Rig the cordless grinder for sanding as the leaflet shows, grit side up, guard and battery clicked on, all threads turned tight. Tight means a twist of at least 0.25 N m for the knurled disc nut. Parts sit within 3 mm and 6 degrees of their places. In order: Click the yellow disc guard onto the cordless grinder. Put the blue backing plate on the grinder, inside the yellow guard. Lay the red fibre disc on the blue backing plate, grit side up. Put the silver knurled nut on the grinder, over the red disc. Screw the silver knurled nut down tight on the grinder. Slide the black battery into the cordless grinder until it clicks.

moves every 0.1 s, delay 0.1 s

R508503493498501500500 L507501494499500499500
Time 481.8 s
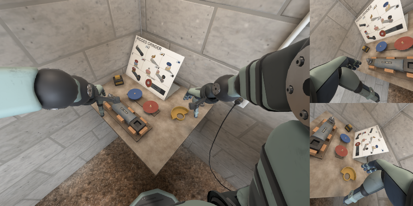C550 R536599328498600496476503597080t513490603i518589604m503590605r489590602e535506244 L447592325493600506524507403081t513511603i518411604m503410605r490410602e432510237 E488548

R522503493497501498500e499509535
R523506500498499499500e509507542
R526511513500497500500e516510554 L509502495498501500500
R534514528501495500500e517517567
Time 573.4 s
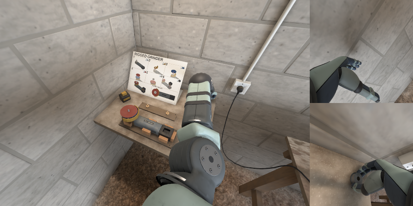C545 R599653414501600500589500547025t513520604i519557605m505558606r492534553e545571347 L383594262494600499585505448081t513511603i518411604m503410605r490410602e425516191 E442545

R500467498i499485495r500500498
R499461498r500500498
R500459497
R498458497500498500500r500500498
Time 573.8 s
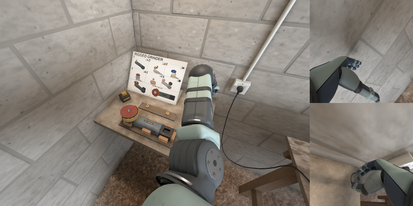C545 R599640414500600500589500546025t512520604i520557605m505558606r492534551e543562346 L383594262494600499585505448081t513511603i518411604m503410605r490410602e425516190 E442545

R494458496500496500500
R483461493500490500500
R469467487500482500500m499484493r500501498
R455477482500474500500e471461485
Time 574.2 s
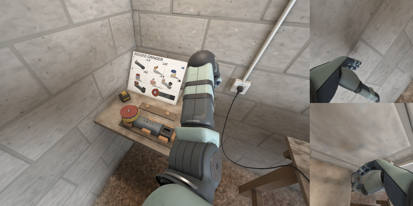C545 R594624412500600500583500556025t512520604i521557605m505558606r492534549e539548342 L383594262494600499585505448081t513511603i518411604m503410605r490410602e425516190 E442545

R446488479500468500500
R442496478500465500500
R440499478500465500500r500501499
R440499477500465500500
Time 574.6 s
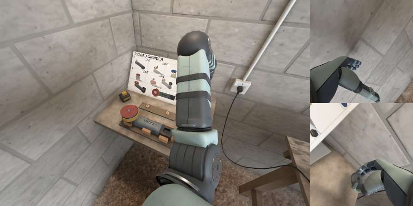C545 R572620404501600500549499587024t512520604i521557605m504558606r492535547e527533336 L383594263494600499585505448081t513511603i518411604m503410605r490410602e425516191 E442545

R440499477500464501500
R440499477499464501500
R440499477499464500500
R440499477500464500500
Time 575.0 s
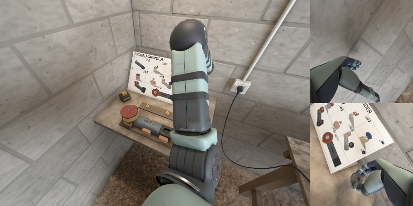C545 R547620395501600500500500600024t512520604i521557605m504558606r492536547e521526329 L383594263494600499585505448081t513511603i518411604m503410605r490410602e425516191 E442545

R440499478500464500500
R440499478500464500500
R440499477500464500500
R440499477499464501500
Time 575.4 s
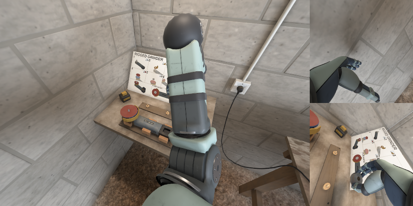C545 R521620387501600501450500587024t512520604i521557605m504558606r492536547e516522326 L383594263494600499585505448081t513511603i518411604m503410605r490410602e425516191 E442545

R440499477499464500500
R441499478500464500500
R441499478500464500500
R441499477500465500500
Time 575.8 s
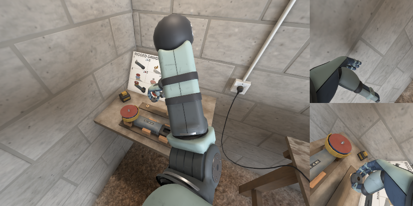C545 R496620378501600500414501550024t512520604i521557605m504558606r492536547e511523325 L383594263494600499585505448081t513511603i518411604m503410605r490410602e425516191 E442545

R440498477500465501500
R442499478500465501500
R446501479500467500500
R458505483500475500500
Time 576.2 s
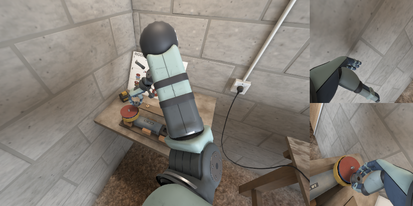C545 R472620369501600501400501502024t512520604i521557605m504558606r492536547e503526325 L383594263494600499585505448081t513511603i518411604m503410605r490410602e426516191 E442545

R476511490500486500500
R492511495500495500500
R500506498
R501500499500500501500
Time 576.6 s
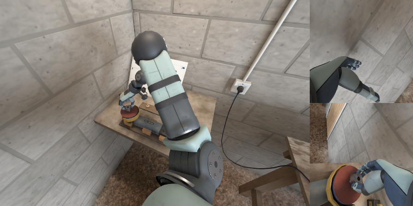C545 R462624366502600501402502483024t512520604i521557605m504558606r492536547e497531327 L383594263494600499585505448081t513511603i518411604m503410605r490410602e426516191 E442545

Rt505526490i497485495m501483492r500501500
hold
hold
R501501499498500502500
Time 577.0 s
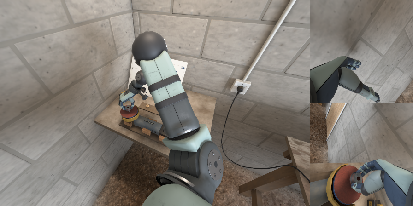C545 R462624366501600500401501483025t513520604i521557605m505558606r492536547e497531328 L383594263494600499585505448081t513511603i518411604m503410605r490410602e426516191 E442545

R502504500497500504500
R502506501498500504500
R502507500t502527491m500485493
R500505499
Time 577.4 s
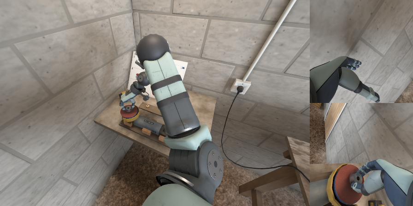C545 R463627366496600497402496483025t514520604i520557605m505558606r492537547e499534330 L383594263494600499585505448081t513511603i518411604m503410605r490410602e426516191 E442545

R500504498
hold
R501502498
hold
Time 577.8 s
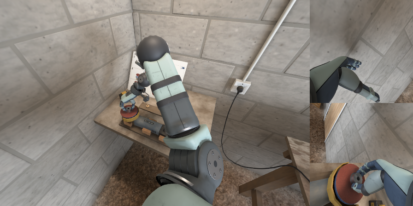C545 R462628367496600498402496483025t512520604i520556605m506558606r492537547e499535332 L383594263494600499585505448081t513511603i518411604m503410605r490410602e426516191 E442545

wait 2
R501502498499510500500t505524493i498488497m499486494
R501502498499522500500t505521494i498489497m499488494
R501502498499535500500t505519495i498490498m499488495
R501502498499544500500t505518495i498491497m499489495e482482473
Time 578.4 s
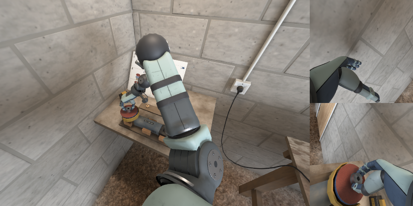C545 R462628367496600498400495497025t511520604i520556605m506558606r492537547e498532329 L383594263494600499585505448081t513511603i518411604m503410605r490410602e425516191 E442545

R501502498499550500500t505517496
R502502498500551499500t505516497i498491498
R502502497500550499500i499492498m500490496
R502502497500549500500t504515497
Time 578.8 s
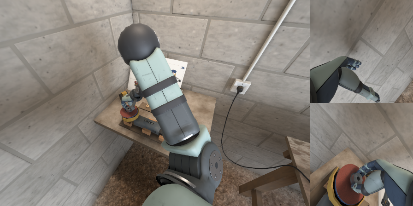C545 R462628367495600501420496559025t513519604i519557605m505558605r492537547e490525316 L383594263494600499585505448081t513511603i518411604m503410605r490410602e425516191 E442545

R502502497500548500500
R502502497500547500500t503514497e467510459
R502502497501541500500e483506478
R501502497501532500500e493504492
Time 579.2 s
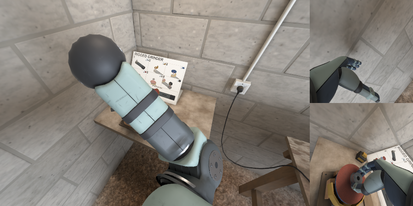C545 R463627367497600504475496597026t513520604i520557606m505558605r492537547e475526297 L383594263494600499585505448081t513511603i518411604m503410605r490410602e426516191 E442545

R501502498500520500500
hold
hold
R500501498497497499500t502511497i499492498m500491496
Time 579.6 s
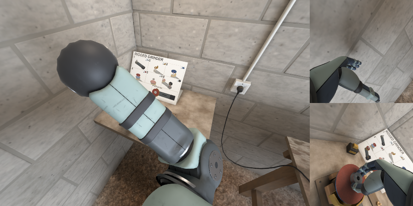C545 R463627367498600505506495600026t513520604i520558606m505558605r492537547e474526295 L383594263494600499585505448081t513511603i518411604m503410605r490410602e426516191 E442545

R499500499495490498500t501505499i499497499m500496498
R499500499496473498500t500499500i499500500m501500500
R499500498498456499500i500501500m500501500e523491526
R500500498499447500500m500501500
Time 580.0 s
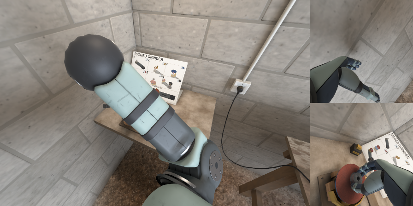C545 R463627367500600500489500599027t513519604i520558605m505559605r492537547e477524298 L383594263494600499585505448081t513511603i518411604m503410605r490410602e426516191 E442545

R500500498500446500500t500499500i500501500m500501500
R500500498500445501500t500498500i500502500m500502500
R500500499500443501500t500494500i500507500m500506500r500499502e534513545
R500499499500441501500t499494500i500508500m500507500r500498505
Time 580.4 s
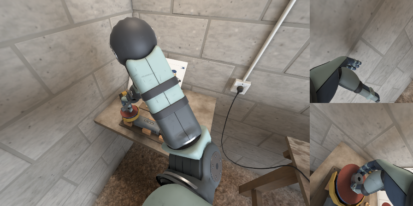C545 R462628366501600499423501564031t513518604i520561606m505561605r492537547e492522315 L383594263494600499585505448081t513511603i518411604m503410605r490410602e426516191 E442545

R500499498500441500500i500505500m500505500r500498505
R501499498501441501500t500498500i500501500m500501500r500499505
R501499498500442501500r500499504
R500499497500442500500
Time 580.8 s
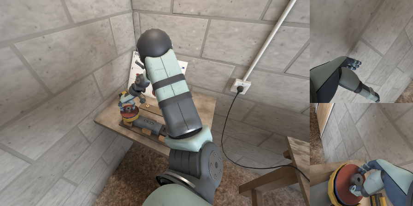C545 R462628366501600500401501485042t513512604i520567606m505567605r492534552e501532330 L383594263494600499585505448081t513511603i518411604m503410605r490410602e426516191 E442545

R501499497500442500500r500500502
R501500497500443500500e509548527
R502500499501444500500e510547523
R502498500501444500500e502541515
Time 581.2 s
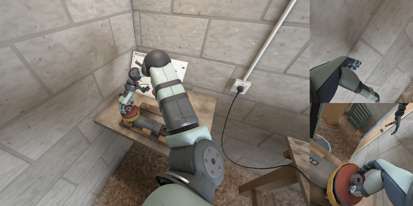C545 R462628365501600499445500416042t513512604i520567606m505567605r492534555e503549341 L383594263494600499585505448081t513511603i518411604m503410605r490410602e426516191 E442545

R502498500501444500500t499501500
R501498498500443500500e477520497
R501498497500442499500e468506489
R500498496500449499500e466495484
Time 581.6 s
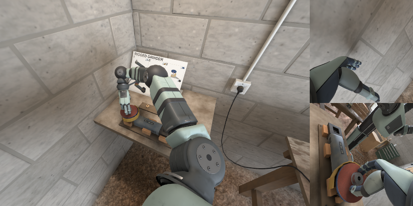C545 R463628366500600500523500403042t513512604i520567606m505567605r492534555e500562344 L383594262494600499585505448081t513511603i518411604m503410605r490410602e426516190 E442545

R501498497500460500500e471492484
R502498498500475500500
R502499499
hold
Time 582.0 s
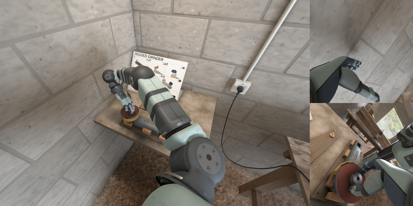C545 R463627366501600500573500432042t512512604i520567606m505567605r492534555e490559339 L383594263494600499585505448081t513511603i518411604m503410605r490410602e426516191 E442545

hold
R500499498500500500500
hold
hold
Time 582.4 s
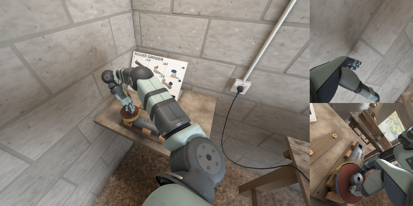C545 R463628366501600500574499433042t512512604i520567606m505567605r492534555e489560338 L383594262494600499585505448081t513511603i518411604m503410605r490410602e426516191 E442545

hold
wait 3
R502499498
hold
hold
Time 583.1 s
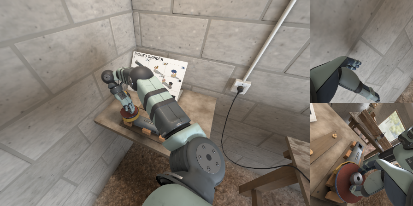C545 R463628366501600500575499433042t512512604i520567606m505567605r492534555e489560338 L383594262494600499585505448081t513511603i518411604m503410605r490410602e426516191 E442545

Ri500499500
Rt500504500i500496500m500496500
Rt500505500i500495500m500495500
Ri500494500m500495500
Rt500504500i500494500m500495500
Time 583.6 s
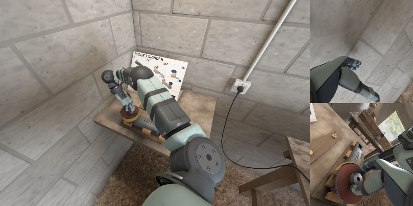C545 R463627366501600500574499433035t512515604i520563606m505563605r492534555e489560338 L383594263494600499585505448081t513511603i518411604m503410605r490410602e426516191 E442545

Rt500499500i500494500m500495500
Ri500493500m500495500
Ri500498499m500495500
Rm500495500
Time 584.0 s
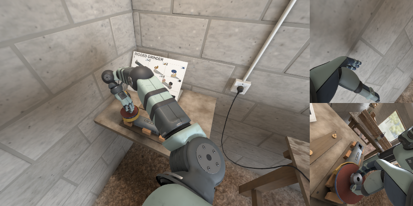C545 R463627366501600500574499433030t512515605i520557606m505557605r492534555e489560338 L383594263494600499585505448081t513511603i518411604m503410605r490410602e426516191 E442545

Rt501504500i500495499m500499500
Rt501509499i499493499m500497498r500500499
R501500498501508500500r500500497e500496499
R501500498501520500500t501509499i499493499m500495498
R501500498501535500500t501510498
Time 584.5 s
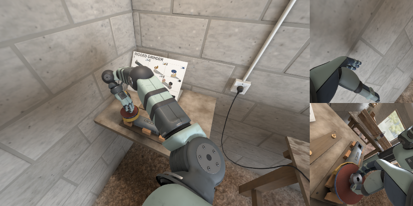C545 R463627366501600500572499430027t512516605i520555605m505556605r492534554e489559338 L383594263494600499585505448081t513511603i518411604m503410605r490410602e426516191 E442545

R501500498500549501500t502511498i499493498m500494498r500500498
R501500499500558501500t502513497i499492498r500500498
R501500499500561500500t503515497m499493498r500500498
R501500499500561500500
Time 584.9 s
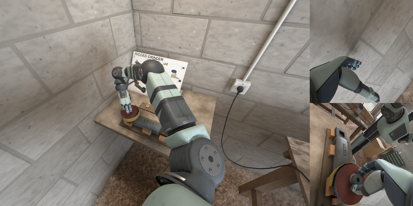C545 R463627365501600500516500401026t510516604i520554606m506556605r492534551e500554342 L383594263494600499585505448081t513511603i518411604m503410605r490410602e426516191 E442545

R501500499501562500500t505516497i498491498r500500498
R501500499501562500500e533465490
R502500499500561500500
R502500499500561500500t506516497i499491497r500501498e525469484
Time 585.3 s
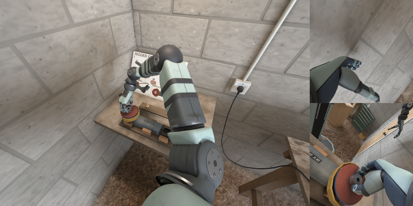C545 R462627366501600500434501425026t510516604i520554606m505556605r492534549e513542340 L383594263494600499585505448081t513511603i518411604m503410605r490410602e426516191 E442545

R502500499500562500500
R503500498500562499500
R503500498500562499500
R503500497500560499500m500491497r500501499
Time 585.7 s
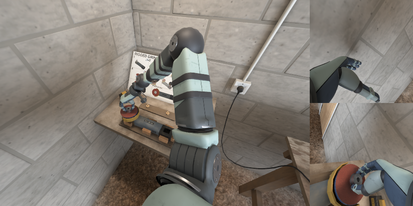C545 R462628366500600500400500502026t511517604i520554606m505557606r492535547e522529333 L383594262494600499585505448081t513511603i518411604m503410605r490410602e426516191 E442545

R503500497500558499500
R503501497500555500500
R503501496500553500500
R503501496500552499500t504514497i498488496
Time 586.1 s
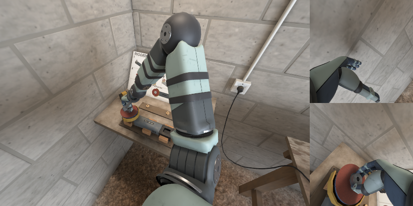C545 R463627367500600500434500575026t512518605i520556606m505557606r492536546e513521323 L383594262494600499585505448081t513511603i518411604m503410605r490410602e426516191 E442545

R502501496499554499500
R502501496499557500500
R502501496500560500500
R502500496500561500500
